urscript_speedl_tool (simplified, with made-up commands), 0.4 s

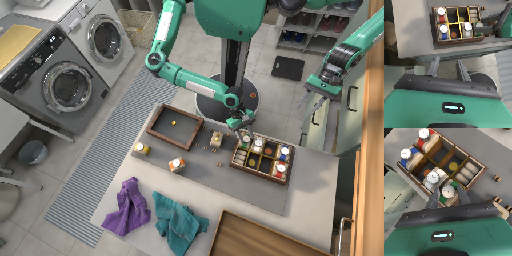R 155 797 327, 29 79 -54, -89 1 -47, 44. L 385 687 400, -36 82 -45, -78 0 63, 43. Camera 884, -10 89 44, 99 12 0

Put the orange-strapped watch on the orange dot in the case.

right: speedl(in_tool([0.023, 0.098, -0.054, -0.16, 0.01, 0.19]), a=5)
right: rq_move(140)
left: speedl(in_tool([0.000, 0.000, 0.000, 0.00, 0.00, 0.00]), a=5)
left: rq_move(156)
